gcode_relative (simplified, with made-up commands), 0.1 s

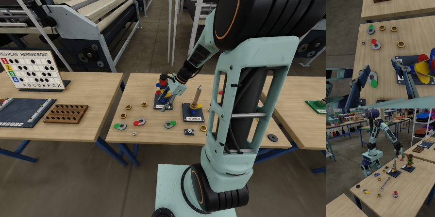R 426 165 990, -13 48 -87, 97 24 0, 76. Base. Camera -5 139 1487, 62 3 -78, 5 -100 0

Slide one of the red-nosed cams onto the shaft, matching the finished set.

G91 G1 X-8.2 Y24.1 Z-14.4 A0.1 B0.0 C2.9 S80.3
